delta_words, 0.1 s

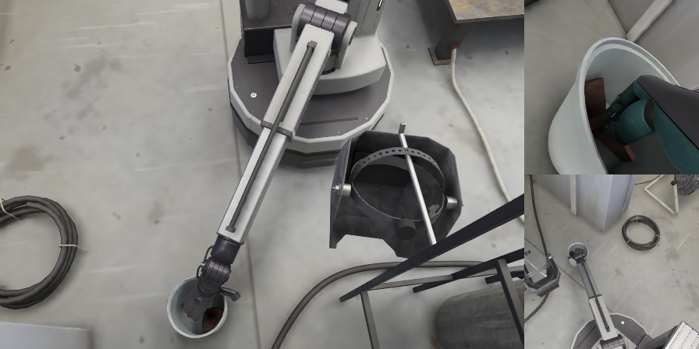R -181 1360 99, 1 100 0, -65 0 -76, 0, tips 15 43 121, 21 57 122, 5 53 124, -12 48 120, -28 50 106. Camera 1433, 1 92 39, 100 -1 0

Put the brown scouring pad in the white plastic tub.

R down 4 tipaway 0t502515493i499487495m500493497r500500500
